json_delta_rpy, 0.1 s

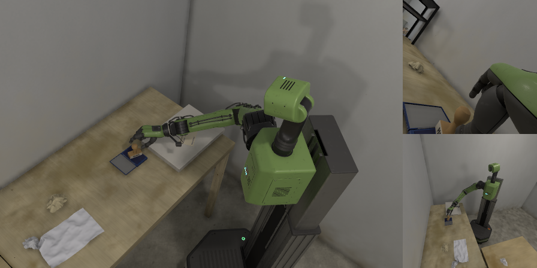R 499 -420 98, 62 4 -78, 78 4 63, 36, tips 15 12 125, 15 82 125, 7 44 73, -10 40 66. Camera 498 703 1498, -16 -64 -75, -99 12 12

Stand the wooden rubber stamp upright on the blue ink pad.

{"arm": {"position": {"x": -6.2, "y": 0.0, "z": 10.8}, "rotation": {"roll": 0.2, "pitch": -0.6, "yaw": 4.1}, "grip": 0.42}}
